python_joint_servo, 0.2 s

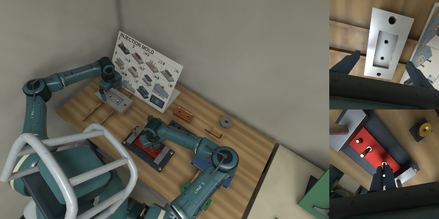R joints 100 23 -108 111 94 -73 35, 379 -43 73, 0 1 -100, 78 -63 -1, 7. L joints 89 46 -90 79 89 -89 -66, 542 292 99, 0 0 -100, 99 -16 0, 110. Torso joints 404. Base. Camera 29 -206 1042, 50 18 -85, 45 -89 7
right.servo_j([1.746, 0.395, -1.884, 1.933, 1.642, -1.279, 0.611])
right.gripper.move(0.007)
left.servo_j([1.550, 0.805, -1.576, 1.385, 1.555, -1.547, -1.151])
left.gripper.move(0.110)
torso.move(0.404)
base.move(0.000, 0.000, 0.000)

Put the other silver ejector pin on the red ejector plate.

right.servo_j([1.745, 0.395, -1.885, 1.934, 1.641, -1.277, 0.612])
right.gripper.move(0.019)
